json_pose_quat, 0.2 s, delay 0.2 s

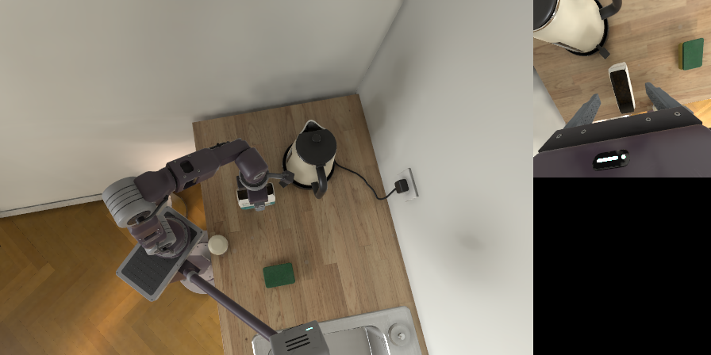R 371 -152 195, 0 0 -100, -71 -71 0, 97. Camera 243 -287 1127, 18 14 -97, 57 -82 -1
{"arm": {"position": [0.371, -0.152, 0.195], "rotation": [0.001, -0.924, 0.383, 0.002], "gripper": 0.097}}

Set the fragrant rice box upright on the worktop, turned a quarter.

{"arm": {"position": [0.370, -0.152, 0.177], "rotation": [0.000, -0.924, 0.383, 0.000], "gripper": 0.082}}
